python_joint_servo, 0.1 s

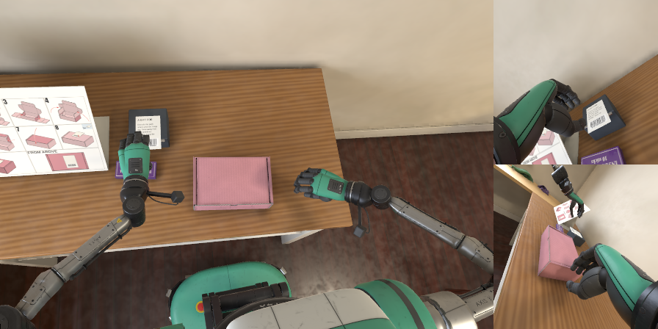R joints 7 90 -34 123 146 -21 -86, 380 -204 141, 21 34 -92, 45 80 40, 21, tips 15 29 124, 21 65 126, 4 65 125, -13 66 122, -28 67 109. L joints 68 68 -90 117 -11 -45 96, 562 228 175, 57 -3 -82, -82 6 -57, 31, tips 15 -24 124, 21 -70 125, 4 -70 125, -12 -70 121, -27 -72 109. Torso joints 301. Base. Camera 187 126 1105, 29 -18 -94, -18 -98 13
right.servo_j([0.118, 1.577, -0.587, 2.146, 2.547, -0.362, -1.493])
right.gripper.move(0.021)
right.move_thumb(0.015, 0.029, 0.124)
right.move_index(0.021, 0.065, 0.126)
right.move_middle(0.004, 0.065, 0.125)
right.move_ring(-0.013, 0.066, 0.122)
right.move_little(-0.028, 0.067, 0.109)
left.servo_j([1.185, 1.193, -1.573, 2.037, -0.192, -0.788, 1.671])
left.gripper.move(0.031)
left.move_thumb(0.015, -0.024, 0.124)
left.move_index(0.021, -0.070, 0.125)
left.move_middle(0.004, -0.070, 0.125)
left.move_ring(-0.012, -0.070, 0.121)
left.move_little(-0.027, -0.072, 0.109)
torso.move(0.301)
base.move(0.000, 0.000, 0.000)

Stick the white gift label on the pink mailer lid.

right.servo_j([0.119, 1.577, -0.587, 2.147, 2.544, -0.362, -1.490])
right.move_middle(0.004, 0.064, 0.125)
right.move_ring(-0.013, 0.067, 0.122)
right.move_little(-0.028, 0.068, 0.109)
left.servo_j([1.105, 1.181, -1.563, 2.016, -0.376, -0.801, 1.796])
left.gripper.move(0.026)
left.move_thumb(0.015, -0.029, 0.123)
left.move_index(0.021, -0.068, 0.125)
left.move_middle(0.004, -0.069, 0.125)
left.move_ring(-0.012, -0.068, 0.121)
left.move_little(-0.027, -0.070, 0.109)
